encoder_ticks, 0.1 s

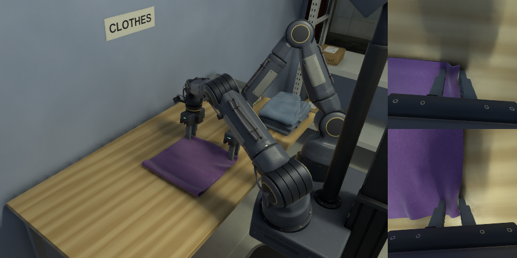R joints -25 38 0 119 -27 32 52, 358 -45 14, 0 8 -100, -4 -100 -8, 25. L joints -26 71 2 53 -25 69 37, 576 -54 14, 0 7 -100, -4 -100 -7, 25. Torso joints 460. Base. Camera -135 934 842, 48 -68 -55, -80 -59 3
1760,2482,2049,3407,1736,2416,2643,25,1749,2858,2074,2654,1759,2834,2467,25,460,0,0,2048

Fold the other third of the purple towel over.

1764,2485,2052,3407,1739,2412,2641,23,1750,2862,2072,2650,1757,2838,2466,23,459,0,0,2048
